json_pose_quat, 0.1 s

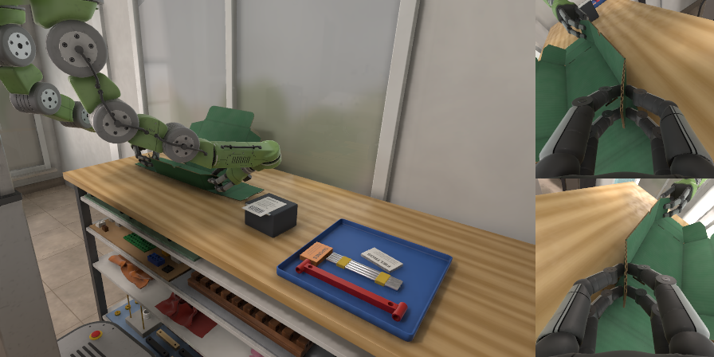R 514 -183 48, -16 82 -54, 82 42 40, 0, tips 19 -5 146, 18 7 147, -18 5 146, -18 -7 145. L 519 187 48, -18 -82 -55, -81 44 -39, 0, tips 19 5 145, 18 -7 146, -18 -6 146, -18 6 145. Base. Camera -317 -994 508, 77 53 -36, 58 -81 3
{"right": {"position": [0.514, -0.183, 0.048], "rotation": [0.283, -0.378, -0.793, -0.384], "gripper": 0.000, "thumb": [0.019, -0.005, 0.146], "index": [0.018, 0.007, 0.147], "middle": [-0.018, 0.005, 0.146], "ring": [-0.018, -0.007, 0.145]}, "left": {"position": [0.519, 0.187, 0.048], "rotation": [0.289, 0.369, -0.799, 0.377], "gripper": 0.000, "thumb": [0.019, 0.005, 0.145], "index": [0.018, -0.007, 0.146], "middle": [-0.018, -0.006, 0.146], "ring": [-0.018, 0.006, 0.145]}, "base": [0.000, 0.000, 0.000]}

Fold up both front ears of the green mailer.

{"right": {"position": [0.511, -0.175, 0.052], "rotation": [0.279, -0.303, -0.835, -0.366], "thumb": [0.019, 0.019, 0.132], "index": [0.018, -0.028, 0.122], "middle": [-0.018, -0.033, 0.115], "ring": [-0.018, 0.020, 0.129]}, "left": {"position": [0.516, 0.176, 0.052], "rotation": [0.283, 0.298, -0.838, 0.358], "thumb": [0.019, -0.015, 0.133], "index": [0.018, 0.026, 0.123], "middle": [-0.018, 0.032, 0.115], "ring": [-0.018, -0.023, 0.128]}}
